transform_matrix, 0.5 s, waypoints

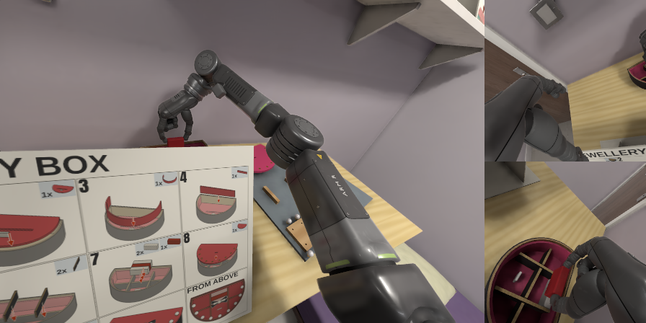R 677 -200 113, 1 0 -100, 10 100 0, 28, tips 15 18 124, 16 77 125, 6 45 64, -11 42 58, -22 42 52. L 510 84 405, 0 0 -100, -100 0 0, 96, tips 15 12 123, 23 -106 124, 6 -106 125, -10 -40 67, -21 -39 60. Base. Head -38 22. Camera 232 -58 388, 57 -58 -59, -59 -78 20
right matrix: -0.995 0.096 0.006 0.677 0.096 0.995 0.003 -0.200 -0.005 0.003 -1.000 0.113; gripper: 0.028; thumb: 0.015 0.018 0.124; index: 0.016 0.077 0.125; middle: 0.006 0.045 0.064; ring: -0.011 0.042 0.058; little: -0.022 0.042 0.052
left matrix: 0.000 -1.000 -0.003 0.510 -1.000 0.000 0.000 0.084 0.000 0.003 -1.000 0.405; gripper: 0.096; thumb: 0.015 0.012 0.123; index: 0.023 -0.106 0.124; middle: 0.006 -0.106 0.125; ring: -0.010 -0.040 0.067; little: -0.021 -0.039 0.060
base: 0.000 0.000 0.000
head: -0.670 0.387

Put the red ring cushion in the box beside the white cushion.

right matrix: -0.995 0.095 0.007 0.679 0.095 0.996 -0.002 -0.199 -0.007 -0.001 -1.000 0.112; gripper: 0.013; thumb: 0.016 0.025 0.123; index: 0.015 0.071 0.124; ring: -0.011 0.043 0.058
left matrix: 0.000 -1.000 -0.001 0.510 -1.000 0.000 0.000 0.084 0.000 0.001 -1.000 0.405; middle: 0.005 -0.106 0.125; ring: -0.010 -0.040 0.066
